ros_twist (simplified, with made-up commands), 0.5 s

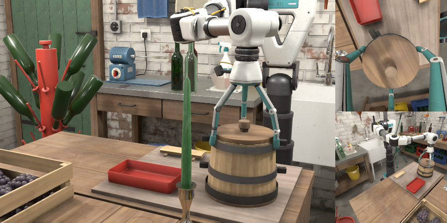R 650 35 963, 0 0 -100, -73 68 0, 164, tips 0 -88 200, 75 44 201, -78 46 200. Base. Camera 1633 306 1270, -87 -44 -23, -45 89 0

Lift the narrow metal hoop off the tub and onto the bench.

twist: {linear: {x: -0.029, y: -0.096, z: 0.153}, angular: {x: 0.00, y: 0.00, z: -0.05}}
gripper: {position: 0.150}
thumb: {thumb_x: 0.000, thumb_y: 0.000, thumb_z: 0.000}
index: {index_x: 0.000, index_y: 0.000, index_z: 0.000}
middle: {middle_x: 0.000, middle_y: 0.000, middle_z: 0.000}
cmd_vel: {linear: {x: 0.000, y: 0.000}, angular: {z: 0.000}}
